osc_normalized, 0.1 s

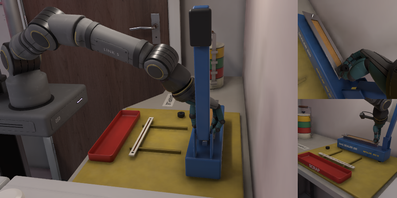R 657 -134 113, -1 0 -100, 94 34 -1, 21, tips 13 22 104, 18 56 105, 3 56 105. Base. Camera 716 -824 491, -26 89 -39, 97 25 -7

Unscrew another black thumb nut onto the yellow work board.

[-0.004, -0.002, -0.005, -0.006, 0.000, -0.332, 0.38, 0.002, -0.006, 0.001, 0.001, 0.006, 0.001, 0.000, 0.011, 0.001, 0.000, 0.000, 0.000]
